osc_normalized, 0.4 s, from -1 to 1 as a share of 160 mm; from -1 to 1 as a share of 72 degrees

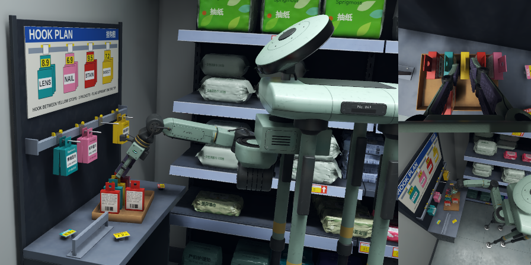R 717 -341 142, 53 -2 -85, -5 -100 0, 22. Base. Camera 394 1345 720, 1 -97 -23, -100 -2 5

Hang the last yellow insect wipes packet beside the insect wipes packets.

[0.021, -0.004, -0.035, 0.001, 0.002, -0.003, 1.00, 0.000, 0.000, 0.000]
